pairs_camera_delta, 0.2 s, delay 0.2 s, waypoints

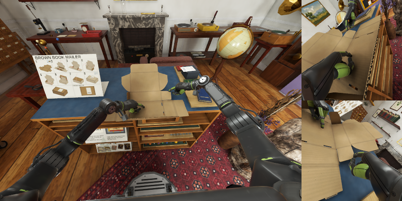R 195 -40 766, -19 59 79, -83 -52 19, 0, tips 33 78 95, 27 111 121, 5 40 64, -10 38 59, -22 37 55. L -103 81 686, 14 57 81, -69 64 -34, 0, tips 32 -78 95, 29 -111 121, 6 -40 64, -10 -38 59, -22 -37 55. Base. Head -4 47. Camera 1393, 0 -68 -73

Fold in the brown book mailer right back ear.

R: position x=-5 y=+22 z=-49 rotation rx=-0.1 ry=-4.3 rz=-4.1 thumb thumb_x=+0 thumb_y=+0 thumb_z=+1 index index_x=+2 index_y=-1 index_z=+0 middle middle_x=+0 middle_y=+0 middle_z=+0 ring ring_x=+0 ring_y=+0 ring_z=+1 little little_x=+0 little_y=+0 little_z=+0 | L: position x=-2 y=+10 z=+7 rotation rx=-1.9 ry=-1.6 rz=+1.6 thumb thumb_x=+1 thumb_y=+0 thumb_z=+0 index index_x=-1 index_y=+12 index_z=+3 middle middle_x=+0 middle_y=+0 middle_z=+0 ring ring_x=+0 ring_y=+0 ring_z=+0 little little_x=+0 little_y=+0 little_z=-1 | base forward=+0 left=+0 turn_left=+0.0 | head pan=+0.6 tilt=-0.2
